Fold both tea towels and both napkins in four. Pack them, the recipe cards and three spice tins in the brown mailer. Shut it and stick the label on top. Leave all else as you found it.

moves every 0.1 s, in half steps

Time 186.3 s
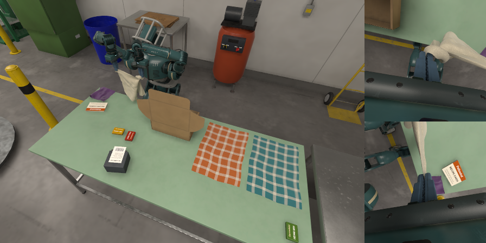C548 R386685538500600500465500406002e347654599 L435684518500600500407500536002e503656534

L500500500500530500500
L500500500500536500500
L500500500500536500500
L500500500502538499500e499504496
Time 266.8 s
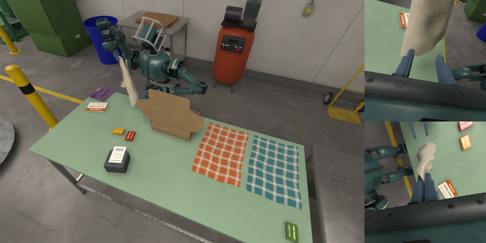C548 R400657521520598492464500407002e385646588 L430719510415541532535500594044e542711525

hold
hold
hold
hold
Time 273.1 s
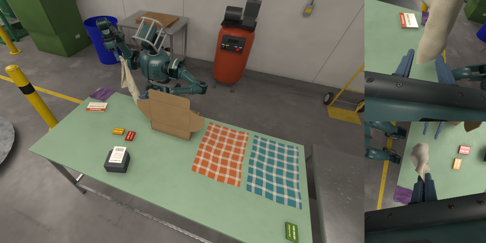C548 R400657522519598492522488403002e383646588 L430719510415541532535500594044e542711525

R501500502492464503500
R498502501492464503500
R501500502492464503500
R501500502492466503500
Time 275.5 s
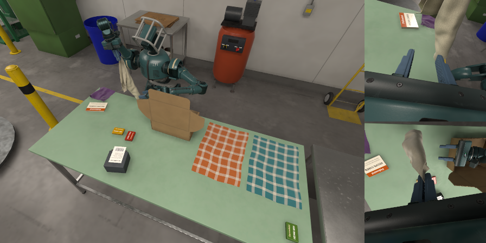C548 R400658523520598493598480491002e375647587 L430719510415541532535500594044e542711525

R500500500492464503500
R501502502492466503500
R499500503492466503500
R499500503492464503500
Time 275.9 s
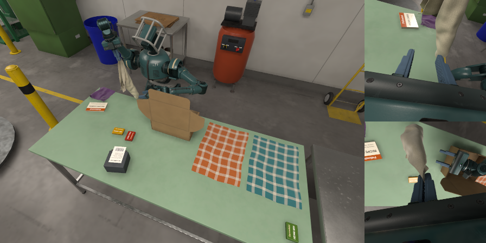C548 R400658523520598492597482517002e374648587 L430719510415541532535500594044e542711525

R501500502492464503500
R501502502492466503500
R499500503492466503500e501498502
R498500501493464505500
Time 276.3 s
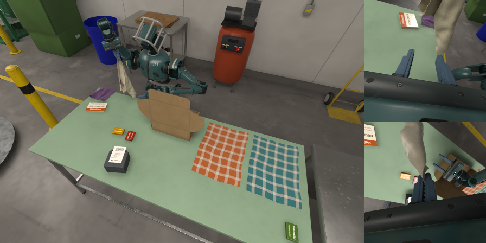C548 R400658524520598492590485542002e373648587 L430720510415541532535500594044e542711525

R501500502493464505500
R503502501492464503500
R500502500494466502500
R498500501494466502500
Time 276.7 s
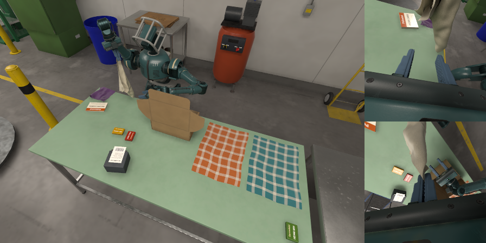C548 R400658524520598493576489564002e372648587 L430719510415541532535500594044e542711525

R501500502492464503500
R501500502492464503500
R499500503492464503500e499498504
R500500500492466503500
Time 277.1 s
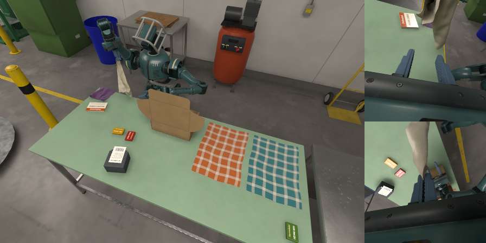C548 R400658524520598493557494582002e372649587 L430720510415541532535500594044e542711525

R501500502492468503500
R501502502494470502500
R498502501497478503500
R498500501497484503500
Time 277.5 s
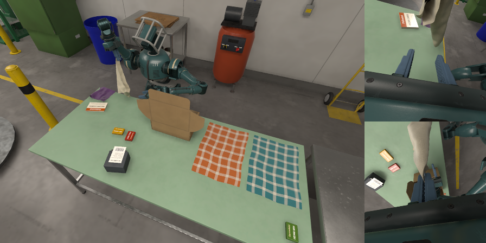C548 R400659524520598493541498591002e371649587 L430719510415541532535500594044e542711525

hold
hold
hold
hold
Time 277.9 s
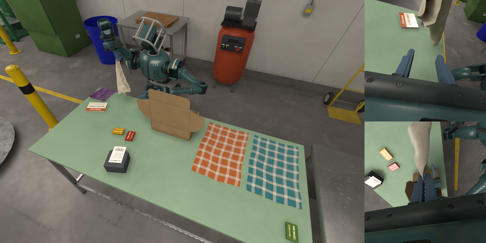C548 R400659524519598493539499592002e371649587 L430719510415541532535500594044e542711525

hold
hold
hold
hold
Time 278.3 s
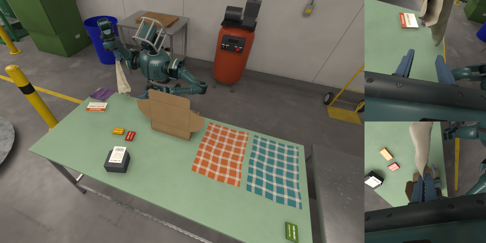C548 R400659524519598493539499592002e371649587 L430719510415541532535500594044e542711525

hold
hold
hold
hold
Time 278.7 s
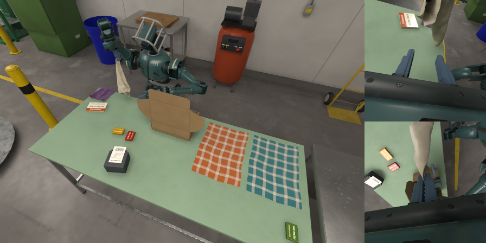C548 R400659524519598493539499592002e371649587 L430719510415541532535500594044e542711525

hold
hold
hold
hold
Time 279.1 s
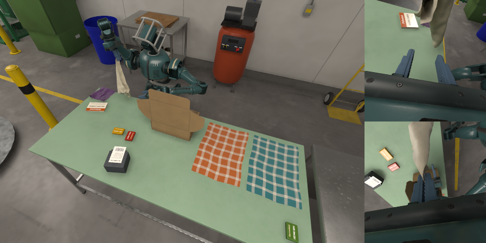C548 R400659524519598493539499592002e371649587 L430719510415541532535500594044e542711525

hold
hold
hold
hold
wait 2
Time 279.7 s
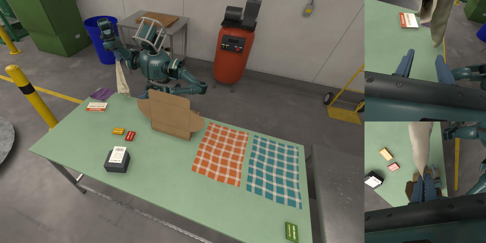C548 R400659524519598493539499592002e371649587 L430719510415541532535500594044e542711525

hold
hold
hold
hold
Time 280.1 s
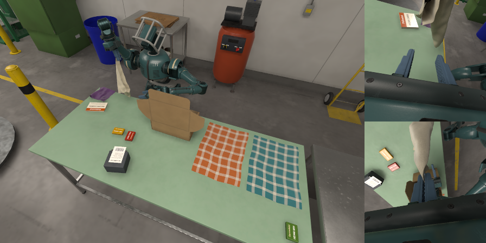C548 R400659524519598493539499592002e371649587 L430719510415541532535500594044e542711525

hold
hold
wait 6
L500500500500500500494
L498498501493502505500
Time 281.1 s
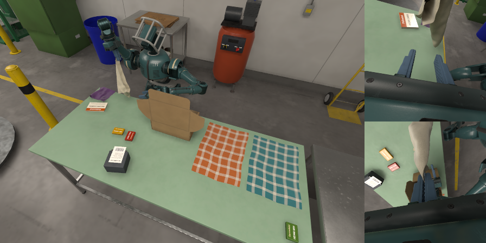C548 R400659524519598493539499592002e371649587 L430719510415541532535500594038e542711525

L498496501487504511494
L496496501478504516500
L492496503473504520494
L489494504470504523500
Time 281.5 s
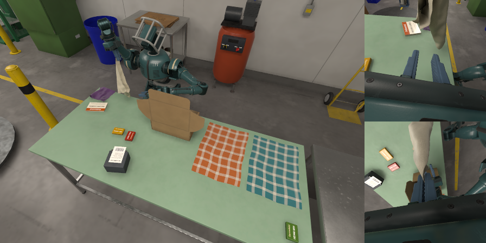C548 R400659524519598493539499592002e371649587 L428718510411536528537520591027e544713526

L487494505470506523495
L485494505470506523500
L481494507472506523500
L480496509472504523500e496516499
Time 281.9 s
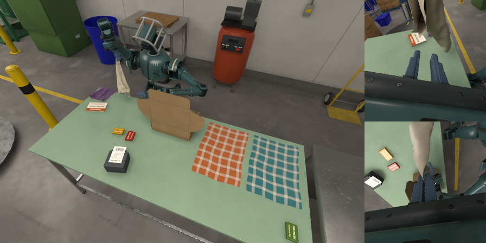C548 R400659524519598493539499592002e371649587 L425717511407527525535545582022e544717527

Re501498502 L478496510470504523500e495514498
L476496511470504523500e492518496
R502500499500498500500 L474496511470506523500e489522493
L474494511470506523500e485526493
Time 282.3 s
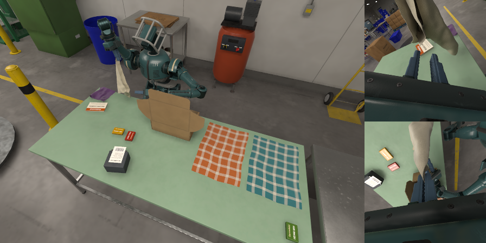C548 R400658524519598493539499592002e372649587 L420716514404517524529567568022e542721526

L473496514472504523500
L473496514473504520500
L471496514478504516500
L464500513487502511500
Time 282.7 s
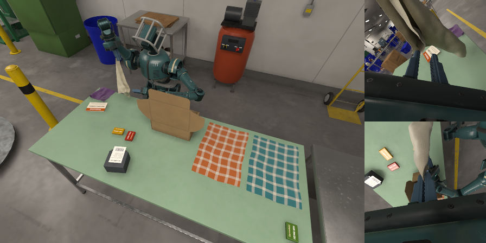C548 R400658524519598493539499592002e372649587 L414716516403509525521581554022e538727524

L456502513
L453504512
L455504511e463490479
L463504509
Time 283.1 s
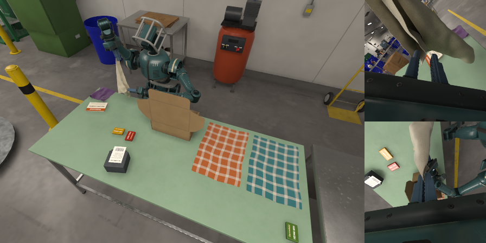C548 R400658524519598493539499592002e372649587 L404717519403508525520582554022e530727520

L473502507
L486502503
hold
hold
L500500500
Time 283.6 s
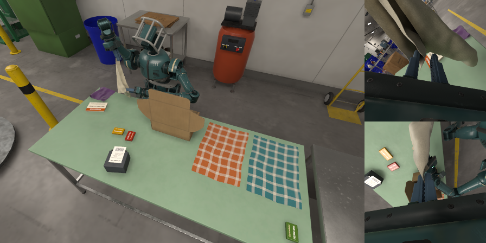C548 R400658524519598493539499592002e371649587 L402717519403508524520582554022e527727518

L500500500500500500478
hold
hold
hold
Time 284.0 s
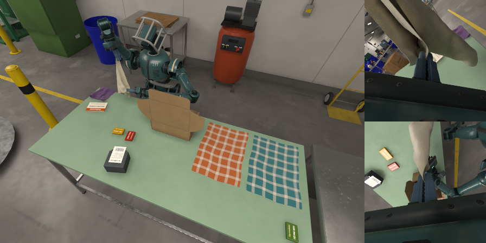C548 R400658524519598493539499592002e371649587 L402717519403508524520582554002e527727518

hold
hold
hold
hold
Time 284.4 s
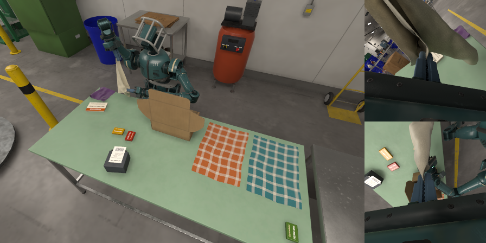C548 R400658524519598493539499592002e371649587 L402717519403508524520582554002e527727518

hold
hold
R496500501502508499500 L504496499501498497500
R494502502504516499500 L508494497504496494500
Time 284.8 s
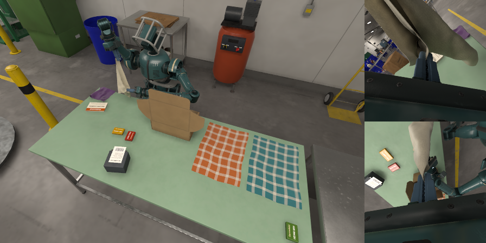C548 R400659524519598493542498591002e371649587 L402716519403509524521581555002e528726518

R492504503506526498500 L511490496505494490500
R492504501506532498500 L511490496506492487500
R490504501507536495500 L513488495508492487500
R488506502507536495500 L515488495510492486500
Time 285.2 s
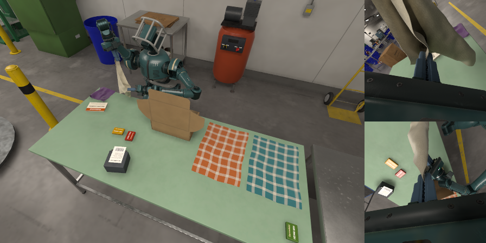C548 R398659525520598493561493579002e369648588 L405714518403516519524576560002e531718519

R487506500508536497500 L515486495510492486500
R489506500508536497500 L513486495508490487500
R489506500508536497500 L513486493508490487500
R487508500508534497500 L513486493508492487500
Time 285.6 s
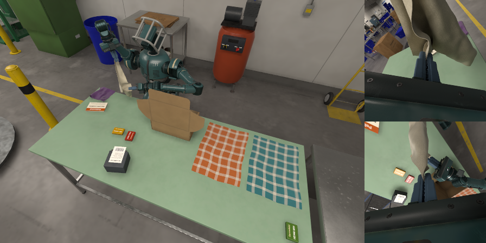C548 R395661525520598493579488560002e368648590 L408711517404524514527570566002e534709520

R487508500508534497500 L514488493508492487500e510458509
R489508500508536497500e496494512 L514488491508490487500
R489506500508536497500e496494514 L513486493508490487500
R490508501508536497500e495496510 L513486493508492487500
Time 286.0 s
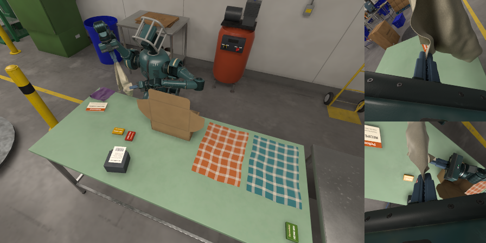C548 R393662525520598493591484537002e366647592 L410708516406532509528563572002e536700522

R489510500508536497500e493500509 L513488493508492487500
R487508498508536497500e494498508 L512486492508492487500
R487508500506534498500e494498508 L512484492507492485500
R487510500506534498500e495498510 L512488492507492483500
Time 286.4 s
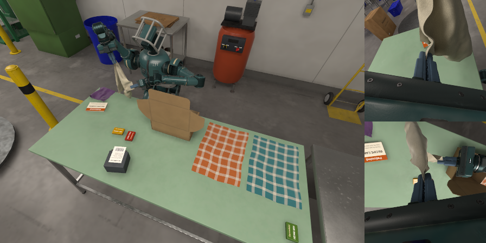C548 R391664525519598492598482513002e365647593 L413705514409541506530556577002e536695523

R487510498506536500500 L513488493505492483500
R487512498508536499500 L512484492505492483500
R489514500508536499500 L512484492506492481500
R487514498506536500500 L511486490506494481500
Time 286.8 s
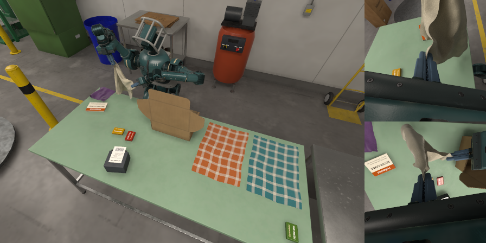C548 R388667524518598493597481486002e364647595 L416702512415552503532548581002e535689525

R487512498506536500500 L511486490506494481500
R487514498506536500500e485504501 L511484490505494483500
R485514499506534500500 L511484490505494483500
R485514499506532500500 L511486490505494483500
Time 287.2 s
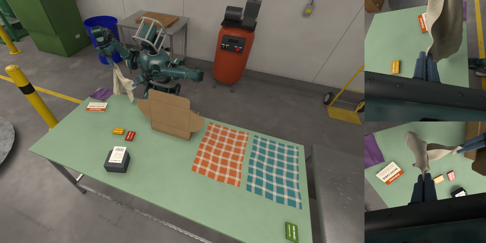C548 R385670524516598493591483461002e362647595 L418699510421562502534541584002e533684525

R493508498504522501500 L506492494504496488500
R497504499
hold
hold
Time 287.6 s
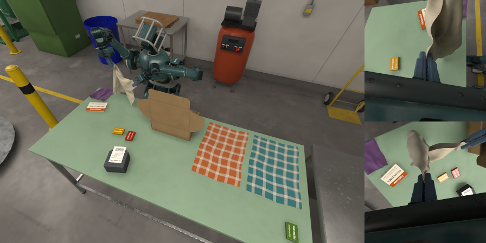C548 R384671524515599493588484455002e362647596 L419698510424564502535539585002e531682525

hold
hold
hold
R496506499504514499500 L505494496502496493500
